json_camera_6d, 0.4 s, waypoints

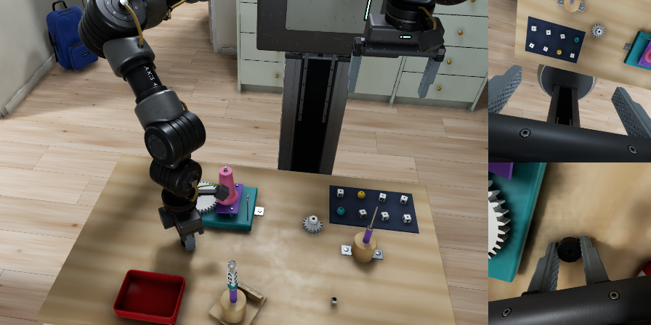R -125 168 918, 0 72 69, 44 62 -65, 26. L 250 -132 730, 0 72 70, -99 -8 9, 110. Base. Camera 1554, 0 -72 -70
{"right": {"position": [-0.125, 0.168, 0.918], "rotation": [0.896, -0.311, 0.316, 0.444, 0.621, -0.646], "gripper": 0.026}, "left": {"position": [0.250, -0.132, 0.730], "rotation": [-0.124, 0.692, -0.712, -0.992, -0.083, 0.092], "gripper": 0.110}, "base": [0.000, 0.000, 0.000]}

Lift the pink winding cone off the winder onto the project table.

{"right": {"position": [-0.125, 0.162, 0.914], "rotation": [0.889, -0.322, 0.325, 0.458, 0.615, -0.642], "gripper": 0.037}, "left": {"position": [0.250, -0.132, 0.730], "rotation": [-0.124, 0.692, -0.712, -0.992, -0.083, 0.091], "gripper": 0.110}, "base": [-0.001, 0.000, 0.000]}
